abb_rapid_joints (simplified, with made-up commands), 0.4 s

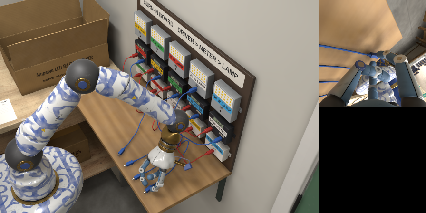R joints 13 34 -14 98 -10 71 145, 394 -217 21, -44 -11 -89, -86 -21 46, 29, tips 0 29 102, 16 10 146, -16 10 147. Torso joints 527. Base. Camera 25 -831 1053, 40 61 -68, 85 -53 2
MoveAbsJ [12.6,34.0,-14.1,97.5,-9.6,70.8,145.3], v10, fine, tool0;
g_MoveTo 28.7;
Set_thumb [0.0,28.7,102.1];
Set_index [16.5,9.9,146.1];
Set_middle [-16.4,9.8,146.7];
Set_torso [526.7];
Set_base [0.0,0.0,0.0];

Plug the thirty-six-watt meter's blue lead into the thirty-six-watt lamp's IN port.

MoveAbsJ [12.5,34.7,-14.0,97.8,-9.7,69.6,145.2], v20, fine, tool0;
g_MoveTo 28.9;
Set_thumb [0.0,28.6,102.2];
Set_index [16.0,9.9,145.7];
Set_middle [-17.0,9.9,146.4];
